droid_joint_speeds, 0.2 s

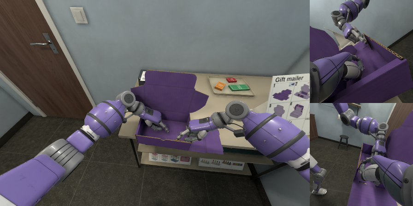R joints 55 45 -46 93 95 -71 -45, 406 -131 859, -28 14 -95, 24 97 7, 0, tips 32 78 94, 29 111 121, 6 40 64, -10 38 59. L joints 57 20 -38 74 77 -74 -69, 488 33 821, 0 -15 -99, 3 99 -15, 0, tips 33 -78 94, 29 -110 122, 5 -40 64, -10 -37 59. Torso joints 469. Base. Camera 148 7 1359, 70 6 -72, 9 -100 0

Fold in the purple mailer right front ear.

[-0.03, 0.01, 0.03, -0.02, 0.03, 0.04, -0.02, 1.00, 0.000, 0.000, 0.000, 0.004, -0.005, 0.005, 0.000, 0.000, 0.000, 0.000, 0.000, 0.000, 0.00, 0.00, 0.00, 0.00, 0.00, 0.00, 0.00, 1.00, 0.000, 0.000, 0.000, -0.005, 0.004, -0.004, 0.000, 0.000, 0.000, 0.000, 0.000, 0.000, 0.000, 0.000, 0.000, 0.00]
